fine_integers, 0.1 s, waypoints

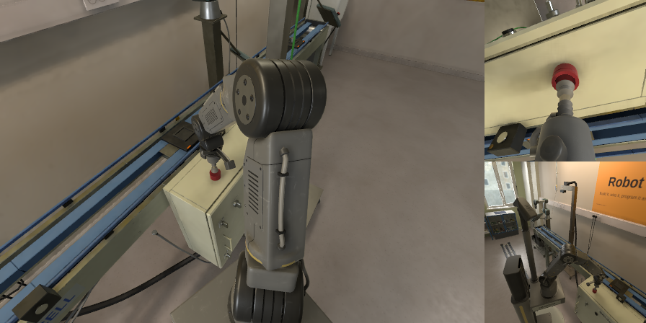R 450 -128 34, 0 0 -100, -28 96 0, 40. Base. Head -38 48. Camera 2 103 630, 53 -41 -74, -62 -79 0
44997,-12829,3371,4419,-31063,-9,4000,0,0,0,-6630,8386

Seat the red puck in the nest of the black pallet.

45015,-12828,2797,4391,-31070,1,4000,-4,21,-2,-6609,8392
